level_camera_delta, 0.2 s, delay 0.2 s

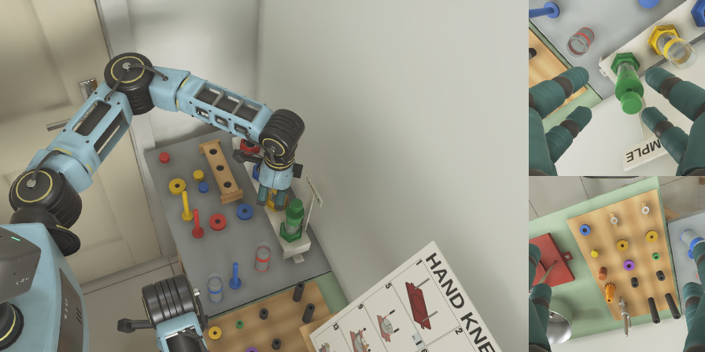R -98 1026 269, 0 100 0, -8 0 100, 112, tips 19 -66 131, 19 66 131, -19 66 131, -19 -66 131. L 76 1052 597, 1 100 1, 24 -1 97, 42, tips 19 29 131, 19 -29 131, -19 -29 131, -19 29 131. Base. Camera 1308, 4 85 52, 100 -5 0

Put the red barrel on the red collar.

R500500500500500500500i500500500m500500500 L486584443499432501500t500501500i500499500m500500500r500500500 B500500500
